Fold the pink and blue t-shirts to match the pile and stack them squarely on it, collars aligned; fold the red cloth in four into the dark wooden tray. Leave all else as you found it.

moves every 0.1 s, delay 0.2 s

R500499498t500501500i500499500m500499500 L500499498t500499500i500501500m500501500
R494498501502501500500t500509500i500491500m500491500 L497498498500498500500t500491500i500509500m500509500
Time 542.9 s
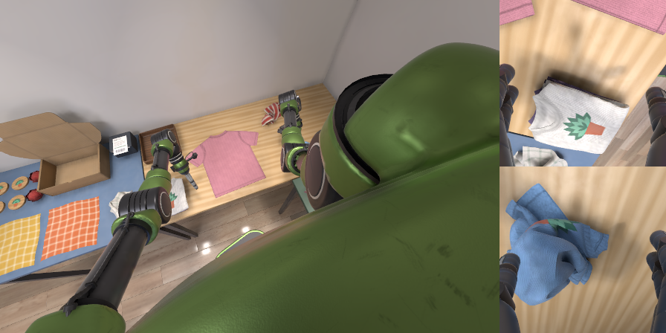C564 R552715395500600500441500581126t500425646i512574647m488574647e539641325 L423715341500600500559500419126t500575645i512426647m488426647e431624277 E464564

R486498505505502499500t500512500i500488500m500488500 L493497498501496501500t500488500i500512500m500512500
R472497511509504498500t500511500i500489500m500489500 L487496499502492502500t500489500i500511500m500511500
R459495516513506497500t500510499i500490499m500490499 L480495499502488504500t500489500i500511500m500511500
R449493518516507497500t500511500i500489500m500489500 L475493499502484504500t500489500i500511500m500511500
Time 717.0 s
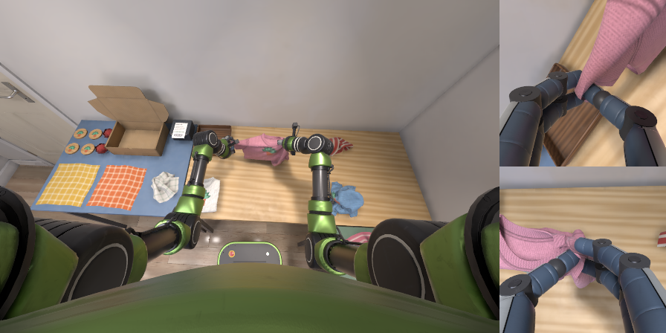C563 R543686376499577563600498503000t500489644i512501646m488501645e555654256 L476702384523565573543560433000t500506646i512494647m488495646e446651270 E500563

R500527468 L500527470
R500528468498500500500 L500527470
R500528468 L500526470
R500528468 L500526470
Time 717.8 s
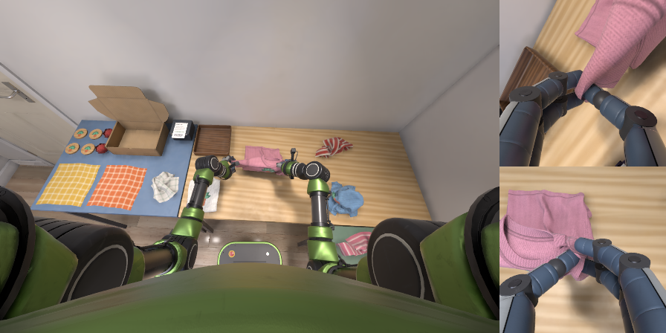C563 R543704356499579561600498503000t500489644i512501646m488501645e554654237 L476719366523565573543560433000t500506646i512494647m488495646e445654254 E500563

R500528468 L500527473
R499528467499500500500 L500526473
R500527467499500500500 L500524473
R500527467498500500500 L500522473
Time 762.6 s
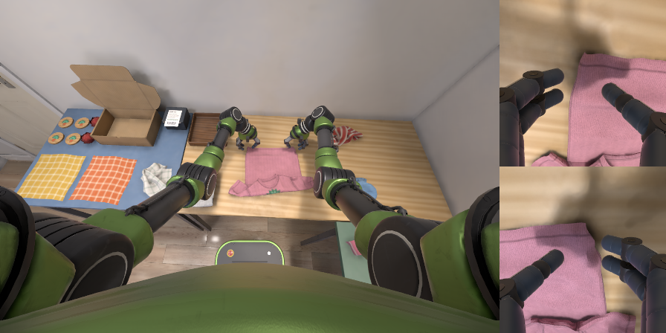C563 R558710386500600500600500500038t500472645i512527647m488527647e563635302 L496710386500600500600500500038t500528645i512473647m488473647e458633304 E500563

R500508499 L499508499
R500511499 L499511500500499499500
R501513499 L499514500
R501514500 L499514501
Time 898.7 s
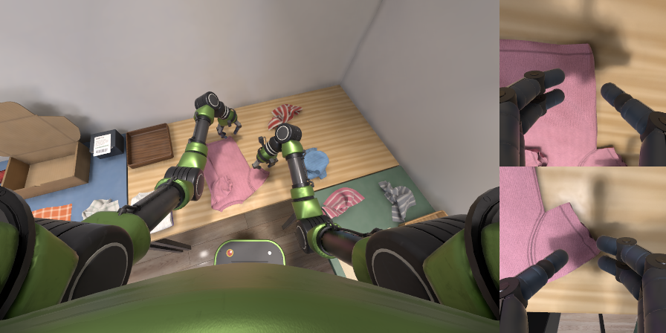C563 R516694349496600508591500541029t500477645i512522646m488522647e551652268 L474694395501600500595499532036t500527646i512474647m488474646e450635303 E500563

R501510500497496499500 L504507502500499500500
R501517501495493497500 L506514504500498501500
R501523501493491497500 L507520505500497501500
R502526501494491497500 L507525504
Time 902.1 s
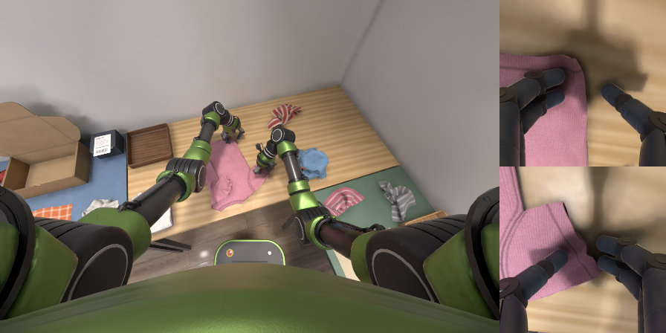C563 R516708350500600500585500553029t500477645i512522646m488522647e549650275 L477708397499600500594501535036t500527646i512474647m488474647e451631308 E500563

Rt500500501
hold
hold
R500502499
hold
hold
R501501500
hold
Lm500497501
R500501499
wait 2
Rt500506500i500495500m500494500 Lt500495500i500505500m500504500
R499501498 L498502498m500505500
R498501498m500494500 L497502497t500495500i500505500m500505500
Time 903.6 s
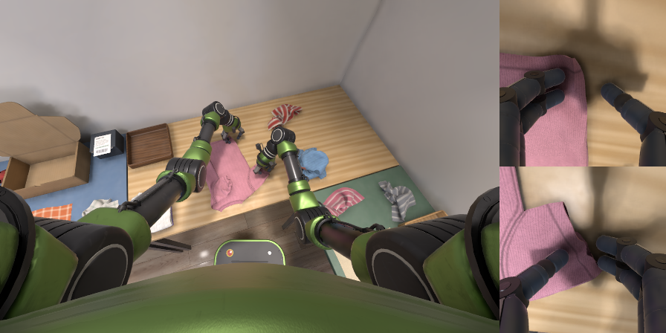C563 R516708350499600500585501553028t500477646i512522646m488522647e549650275 L477708398499600500594501535036t500527646i512474647m488474647e451631308 E500563

R497502498t500506500i500495500m500494500 L497502497t500495500i500505500m500505500
R497502498t500505500i500495500m500494500 L497502497t500495500i500505500m500505500
R497501497t500505500m500494499 L497502497t500495500i500505500
R498501497t500505500i500495500m500494499 L497502497t500495500i500505500m500504500
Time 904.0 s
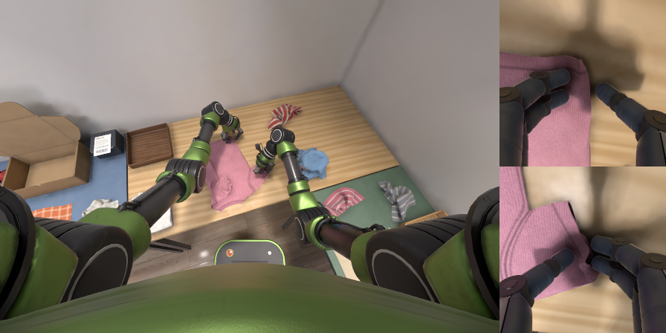C563 R516708350499600500585500553015t500484646i512516646m488515647e549650275 L476708397499600500594501535024t500521646i512479646m488479646e451631308 E500563

R498502497t500505500i500495500m500494500 L497502497t500495500i500504500m500504500
R498502497t500505500i500495500m500495500 L497502497t500495500i500504501m500504501
R497501497t500505500i500495500m500495500 L497502497t500495500i500504501m500504501
Rt500504500i500495500m500494500 L497502497t500495500i500504501m500504501
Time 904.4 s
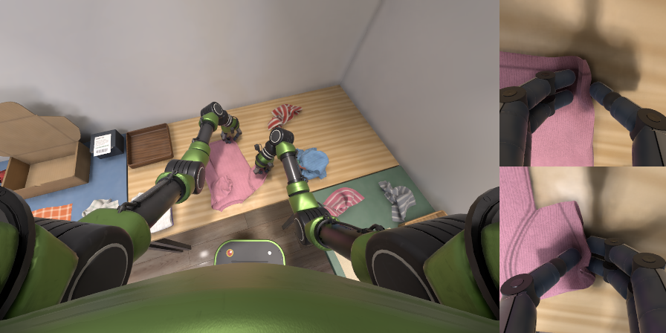C563 R515709349499600500585500553003t500490645i512511647m488509647e548650274 L475708397499600500594501535013t500515646i512485646m488484646e450632307 E500563

Rt500504500i500495500m500494500 L497502497t500495500i500505500m500505500
R500502499t500505500i500494500m500493499 L497502497t500495500i500505500m500505500
Rt500500499i500494500 Lt500495500i500505500m500505500
R500502499t500506497i500494497m500492496 Lt500494500i500505500m500505500
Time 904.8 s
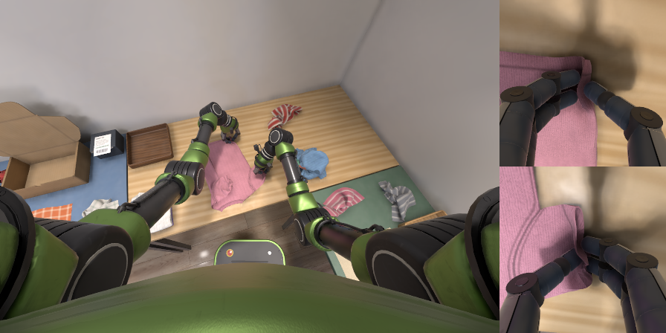C563 R514708349500600500585500553000t500493646i512507647m488506648e548650274 L474708396499600500594500535003t500509646i512489647m488489647e450632307 E500563

Rt500518490i500485492m500482491 Lt500494500i500505500m500505500
R500501499t500528484i500478487m500475487 L500503499i500506500m500505500
Rt500531481i500475486m500473485 L500503498t500498499i500501500m500506500
R500501499t500530481 Li500501499m500507499
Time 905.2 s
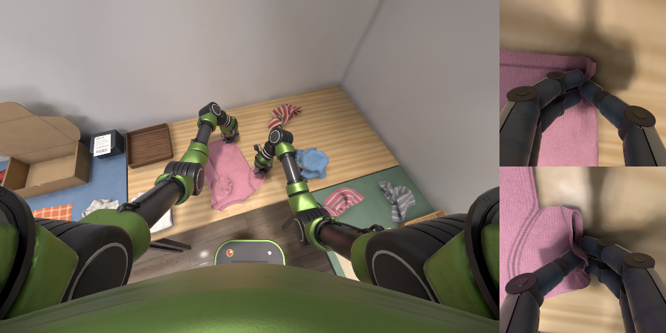C563 R514709349500600500585500553000t500493645i512505647m488504648e548650274 L473708396500600500594500535000t500506647i512493648m488492647e450632306 E500563

Lt500485492i500511495m500510495
Ri500476486 Lt500474485i500519491m500517490
Lt500466477i500525486m500524485
Lt500468478m500524486
Lm500523487
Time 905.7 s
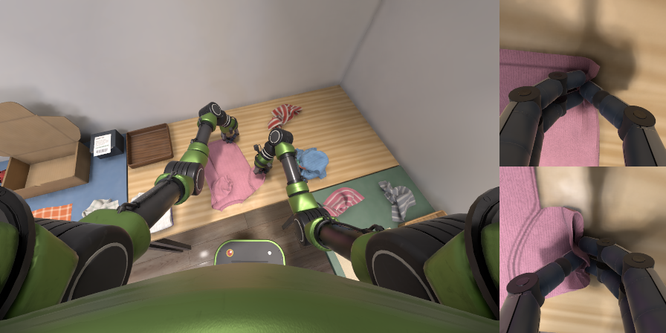C563 R514709349500600500585500553000t500494645i512505647m488504648e548650274 L473708396500600500594500535000t500505646i512495647m488495646e449632306 E500563

Lt500469479
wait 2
R499498499 L500501498
R499494499500500501500 L500500498
R497487498499501502500 L499498498
R495481498 L499496498
R493477497498502503500 L498494498
R491476496499502503500 L498492498
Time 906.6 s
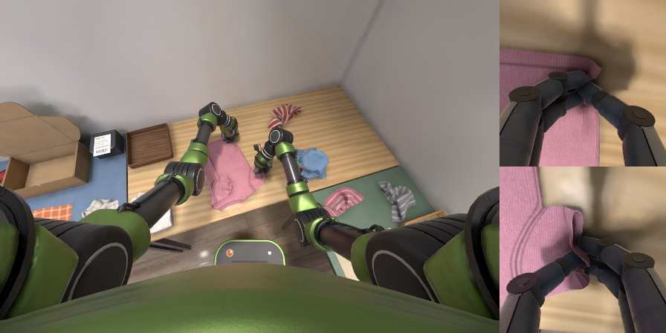C563 R514707349499600500585501553000t500494645i512505647m488504648e548650273 L473708396500600500594500535000t500504646i512495646m488495646e449633306 E500563

R489477495498503504500 L498492498
R488478494498504504500 L497492498
R485479494498505505500 L496492498
R484480494498505505500 L496492497
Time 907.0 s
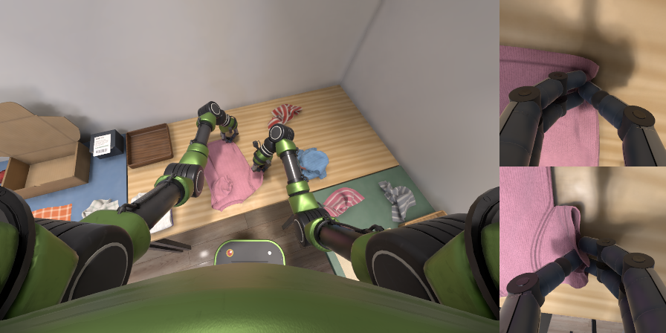C563 R511700348496600498586505551000t500494645i512505647m488504648e548650273 L473706395500600500594500535000t500504646i512495646m488495646e449633305 E500563

R482481493498505505500 L495492497
R481483492498505505500 L495493497
R479486492497505505500 L494494497
R478488492497505504500 L494495496
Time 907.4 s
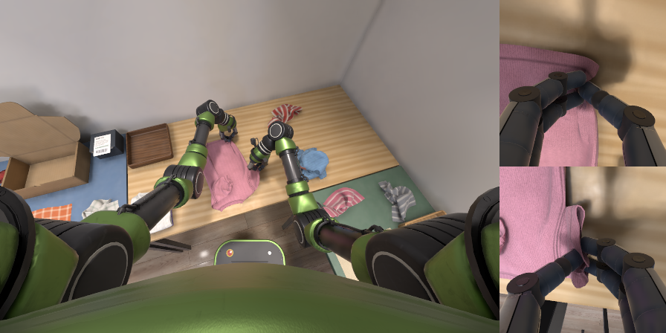C563 R506694346490599496588510546000t500494645i512505647m488504648e548651272 L472704395500600500594500535000t500504646i512495646m488495646e449634303 E500563

R478490492497506504500 L494496496
R477490491498506504500 L494496497
R477492490497506505500 L494497497
R476494490497506505500 L493497497
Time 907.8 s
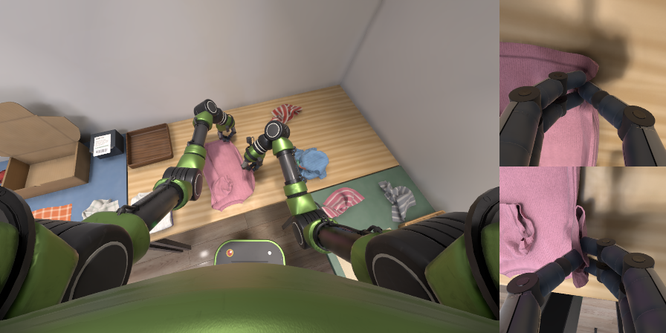C563 R499689344486599494590516540000t500494645i512505647m488504648e547651272 L470703394500600500594500535000t500504646i512495646m488495646e448635302 E500563

R476496490497506505500 L493498497
R476499491498506504500 L494499497
R476501491498506504500 L494500496
R476503491497506504500 L494501496
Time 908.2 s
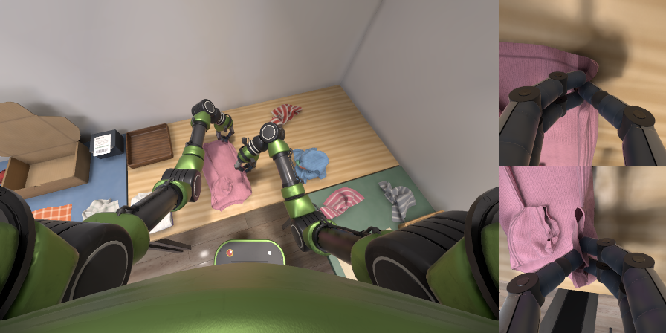C563 R491687341480598492592521533000t500494645i512505647m488504648e546651270 L467702394500600500594500535000t500504646i512495646m488495646e447636301 E500563

R476504491497506504500 L494501496
R477506491497506504500 L494502497
R477507491498506503500 L494502497
R478509491497506503500 L494502497
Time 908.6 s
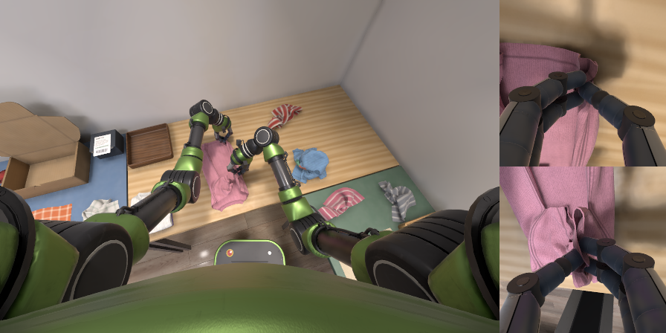C563 R483688338476597490593526526000t500494645i512505647m488504648e545651268 L466702393500600500594500535000t500504646i512495646m488495646e446637301 E500563

R479512491497506503500 L495503497
R480515492497506503500 L496503497
R481517492498505503500 L496504498
R483518493498505503500 L497504498
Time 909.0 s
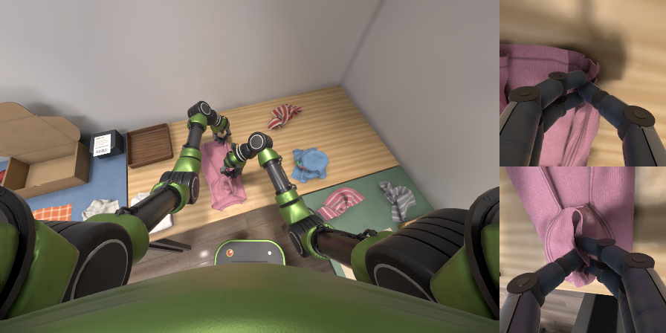C563 R476691335472595489594530519000t500494645i512505647m488504648e545652267 L464703392500600500594500535000t500504646i512495646m488495646e445637300 E500563

R485519494498505502500 L497505498
R487521495498506501500 L497505498
R490520496499505500500 L498505498
R493518496499504500500 L498504498
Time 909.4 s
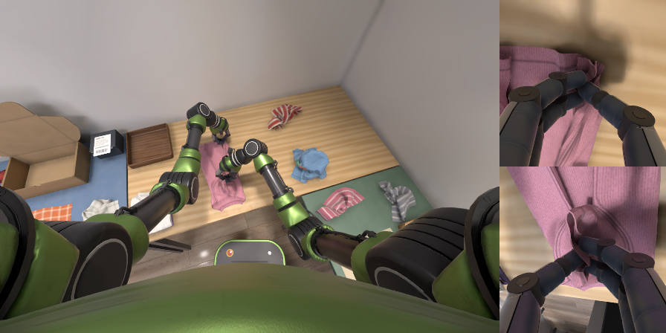C563 R470697333469594488594533513000t500495645i512505647m488504648e544652266 L462705392500600500594500535000t500504646i512495646m488495646e445637300 E500563

R496512497
hold
R500502499500501500500
R500500499
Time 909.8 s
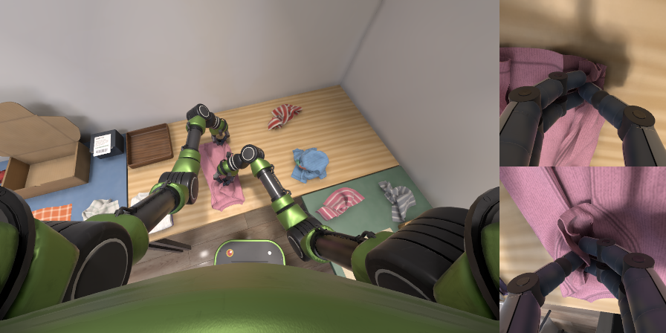C563 R467703332468594488594533508000t500495645i512505647m488504648e544652265 L462706392500600500594500535000t500504646i512495646m488495646e445637300 E500563

hold
hold
hold
hold
hold
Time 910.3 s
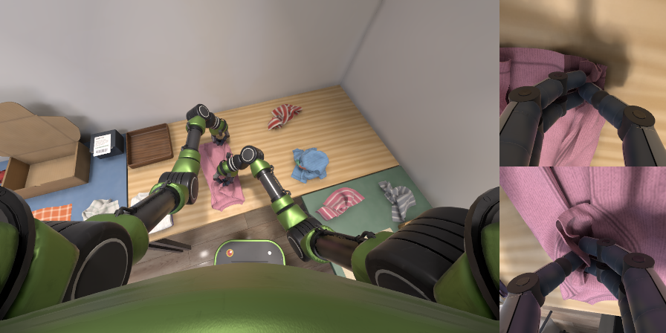C563 R467703332468594488594533507000t500495645i512505647m488504648e544652265 L462707392500600500594500535000t500504646i512495646m488495646e445637300 E500563

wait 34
R502496499
R505493500501499499500
R508488501501498499500
R511484501502497498500
R513482502502497498500
R516483501502497498500
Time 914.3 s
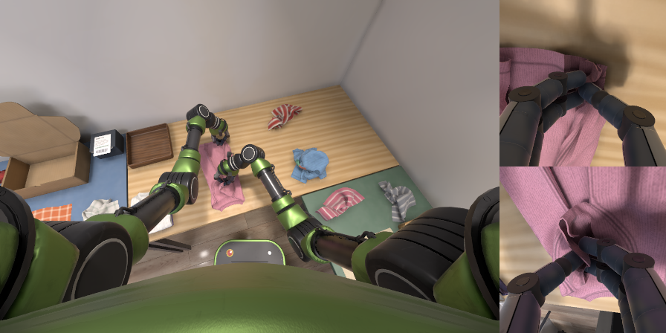C563 R468701333469594488594532509000t500495645i512505647m488504648e544652265 L462707392500600500594500535000t500504646i512495646m488495646e445637300 E500563

R519483502502497498500
R521484502502497498500
R520486502502497497500
R517490501501497497500
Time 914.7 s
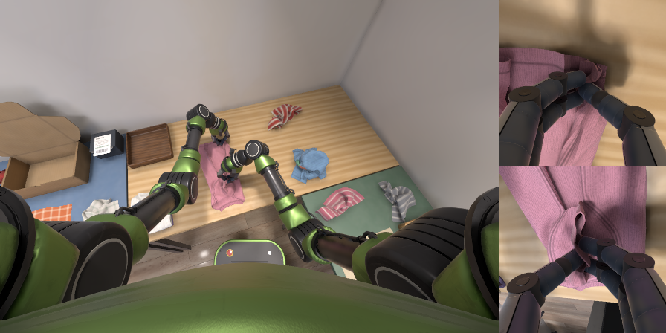C563 R474696333471595490595530513000t500495645i512505647m488504648e545652264 L462707392500600500594500535000t500504646i512495646m488495646e445637300 E500563

R509498499500499499500
R500506497499501501500
R493514495499502502500
R489518493498503503500
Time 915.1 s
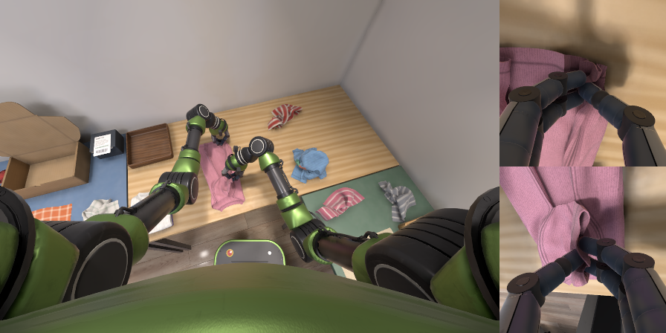C563 R478693334474596490595528515000t500495645i512505647m488504648e546653264 L462707392500600500594500535000t500504646i512495646m488495646e445637300 E500563

R488520493498503503500
R489520494498503503500
R491517496498503503500
R494513497
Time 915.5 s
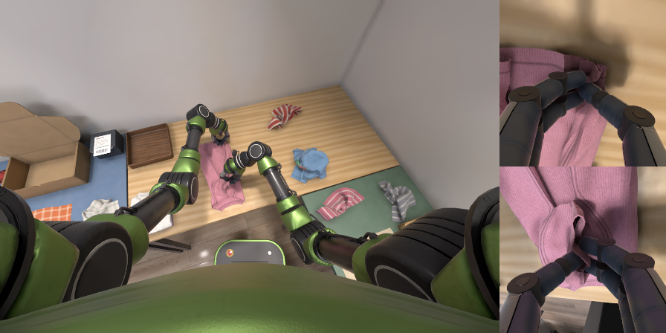C563 R475699332471595489594531512000t500495645i512505647m488504648e546653263 L462707392500600500594500535000t500504646i512495646m488495646e445637300 E500563

R496508498
hold
hold
hold
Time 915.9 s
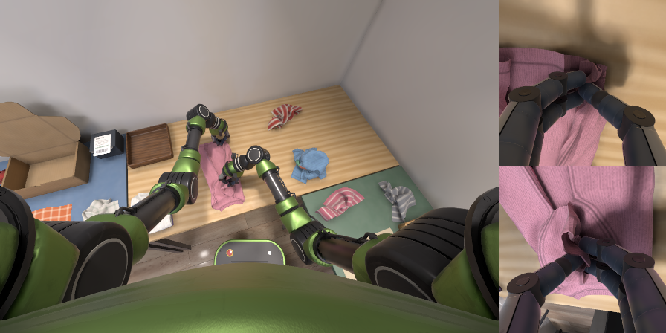C563 R473703331468594488594533509000t500495645i512505647m488504648e546653263 L462707392500600500594500535000t500504646i512495646m488495646e445637300 E500563

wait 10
R501493500
R503486500501500499500
R506476502502499499500
R510471504502497498500
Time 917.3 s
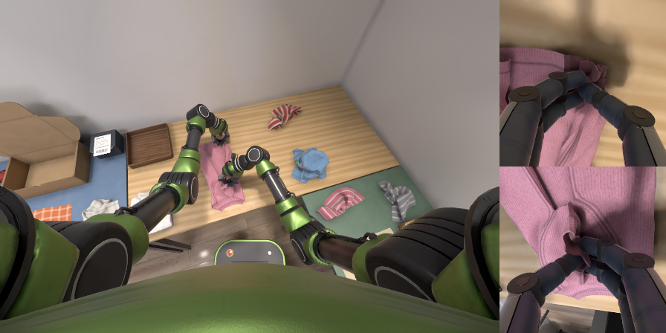C563 R473703332468594488594533509000t500495645i512505647m488504648e546653262 L462707392500600500594500535000t500504646i512495646m488495646e445637300 E500563

R514469506503495497500
R519470508504494495500
R524472509504492494500
R529475510504491494500
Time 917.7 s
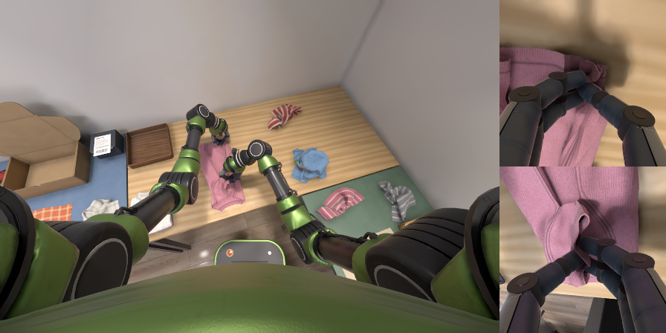C563 R476694333471595490594530513000t500495645i512505647m488504648e546653263 L462707392500600500594500535000t500504646i512495646m488495646e445637300 E500563

R532481511504491494500
R534487511504491494500
R535494511504491494500
R535499512504491493500
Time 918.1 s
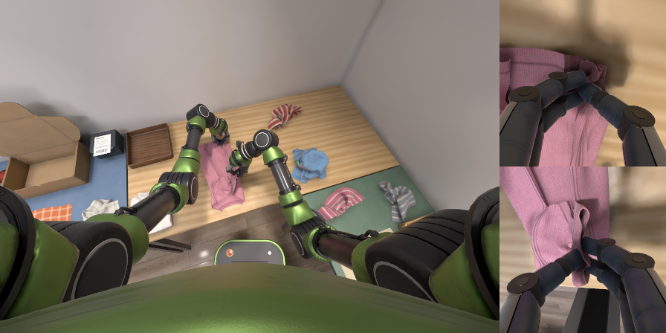C563 R485687337478597492594524523000t500495645i512505647m488504648e546652266 L462707392500600500594500535000t500504646i512495646m488495646e445637300 E500563

R536504512504492493500
R535508512504492493500
R534511512503493494500
R531514511502493495500
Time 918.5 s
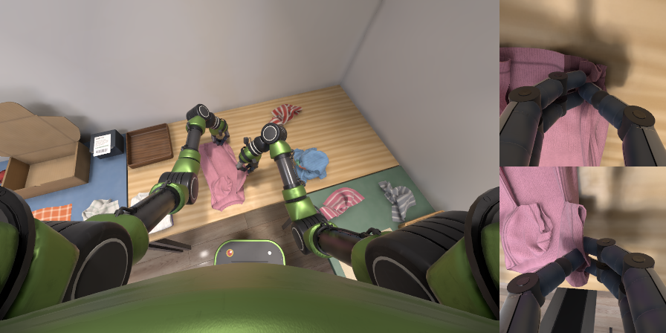C563 R496686341485599495593516533000t500495645i512505647m488504648e547652269 L462707391500600500594500535000t500504646i512495646m488495646e445637300 E500563

R525515509502494496500
R519514507
R511509503501497498500
R506505501
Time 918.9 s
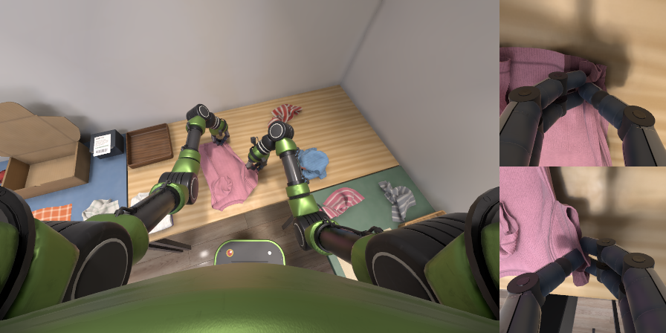C563 R506691345490599497591510540000t500495645i512505647m488504648e548651271 L462707391500600500594500535000t500504646i512495646m488495646e444637300 E500563

hold
hold
hold
hold
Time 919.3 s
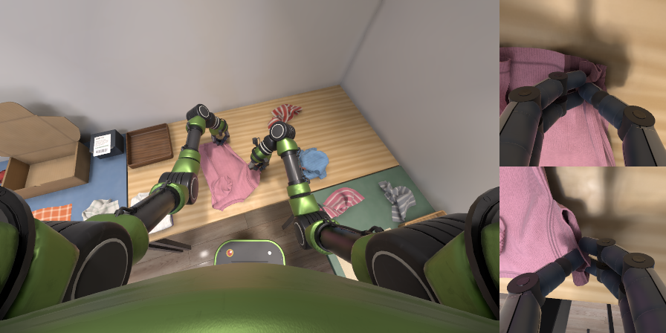C563 R508693345492600497590509542000t500495645i512505647m488504648e548651271 L462707391500600500594500535000t500504646i512495646m488495646e445637300 E500563

hold
R497496498500501501500
R493492497
R487489494500502502500
R482487493499503502500
R478488491498505504500
R476489490497506505500
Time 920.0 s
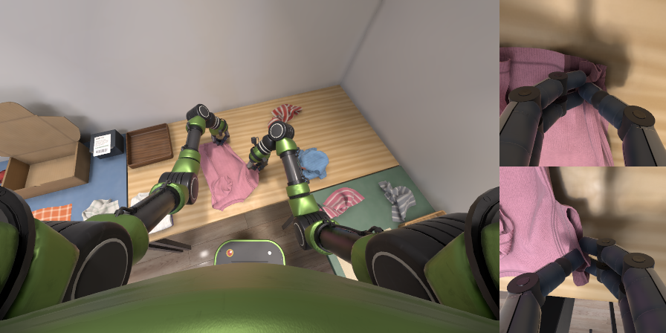C563 R506691345490599497591510541000t500495645i512505647m488504648e548651271 L462707391500600500594500535000t500504646i512495646m488495646e444637300 E500563

R475491489497506507500
R474493489496506507500
R474496489496506507500
R474499489496507506500
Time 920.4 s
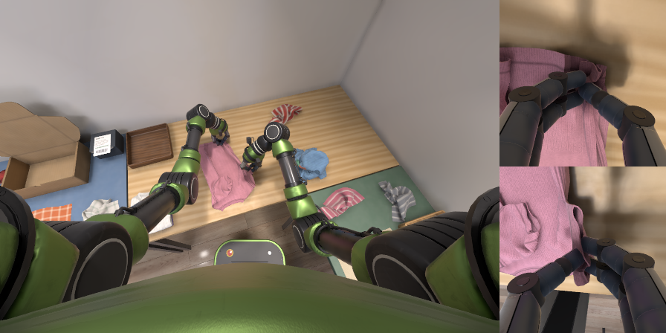C563 R498688342485599495592516535000t500495645i512505647m488504648e547651270 L462707391500600500594500535000t500504646i512495646m488495646e445637300 E500563

R474503488496507506500
R475506488497507506500
R475508488497507506500
R476510489497507505500
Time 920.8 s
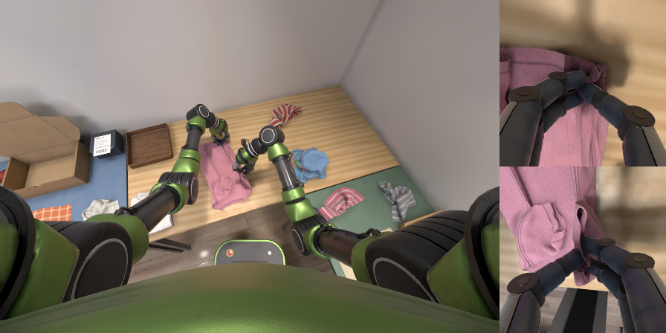C563 R489687338478597492593524527000t500495645i512505647m488504648e547652268 L462707391500600500594500535000t500504646i512495646m488495646e445637300 E500563

R477512490496507505500
R478515490496506504500
R480517490497506504500
R481519491497505504500
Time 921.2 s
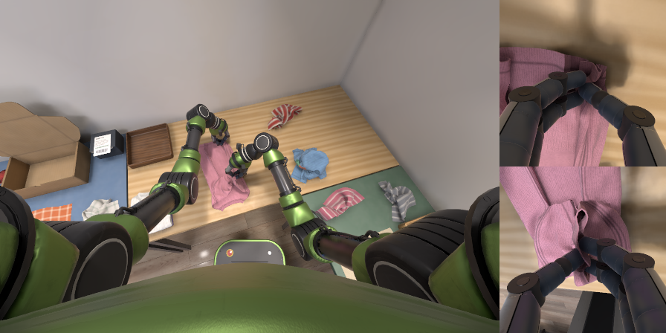C563 R481691335472595490594530519000t500495645i512505647m488504648e547652265 L462707392500600500594500535000t500504646i512495646m488495646e445637300 E500563

R484522492498505503500
R486522494499505502500
R489521495499504500500
R493517496
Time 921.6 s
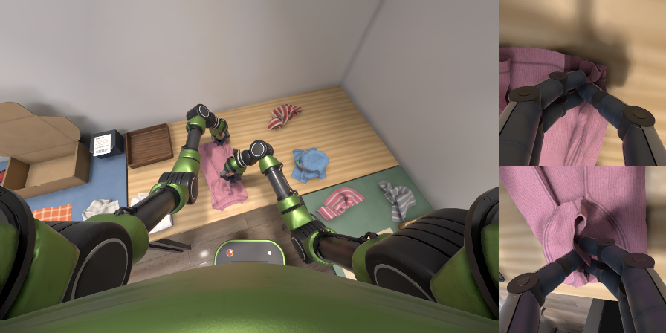C563 R475697333468594488593533512000t500495645i512505647m488504648e546653263 L462707392500600500594500535000t500504646i512495646m488495646e445637300 E500563

R496511498
hold
hold
hold
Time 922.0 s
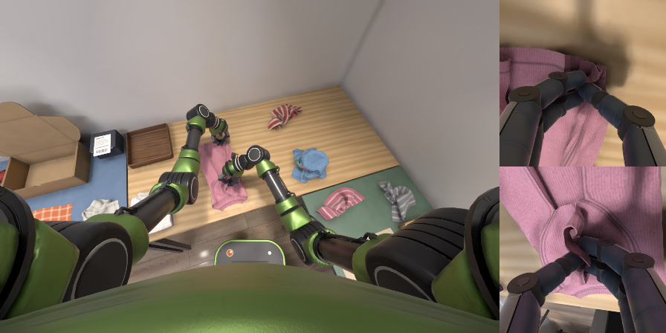C563 R473703332468594488594533509000t500495645i512505647m488504648e546653262 L462707392500600500594500535000t500504646i512495646m488495646e445637300 E500563

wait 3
Lt500470480
R501501498500501500500t500523485i500480488m500479487 L501498499t500474483i500519490m500518490
Rt500506495i500496495m500496495 L501497499t500493493i500504496m500503496
R500502498t500487500i500513499m500514499 L500497499t500513499i500487500m500487500
R499501498t500481501i500516500m500515499 L499498499t500519500i500483501m500482501
R497501498t500478502i500519500m500520500 L497498498t500522501i500481501m500481501
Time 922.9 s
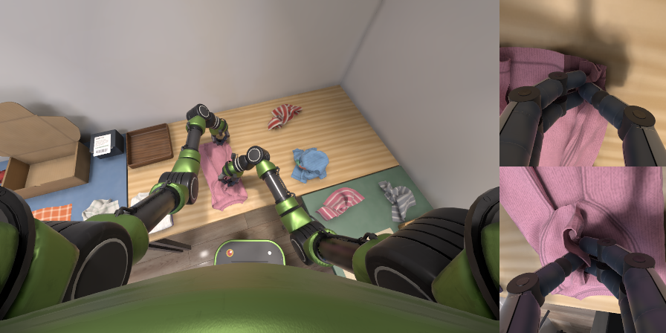C563 R473703331468594488594533509000t500495644i512506647m488504647e546653262 L462706392500600500594500535000t500505645i512494646m488495646e445637300 E500563

R497500498t500488502i500511501m500512501 L496499498t500512501i500489501m500489501
R496500498t500497500i500505500m500506500 L496498497i500496500m500496500
R496500497t500501500m500501500 L496498497t500499500
R496500497t500503499i500498500m500498500 L496498497t500498500i500502500m500502500
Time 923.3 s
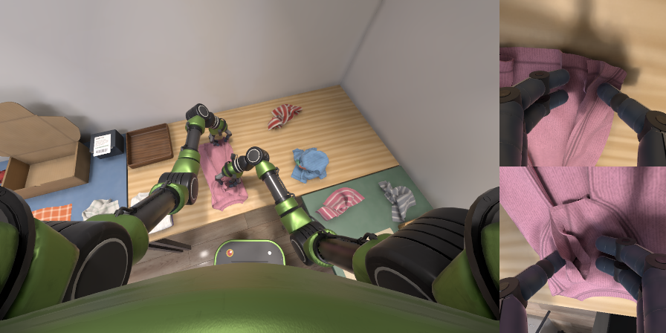C563 R472704331468594488594533508031t500475645i512523646m488522646e546653262 L461706391500600500594500535031t500525645i512477646m488477646e444638299 E500563

R496499497t500505498i500496499m500495499 L496499497t500494499i500505499m500505499
R496499498t500508498i500493499m500493499 L495499497t500491497i500508498m500508498
R495498497i500495499 L495498497t500493498i500506499m500506499
R493497497t500503500m500498500 L493498497t500497500m500503500
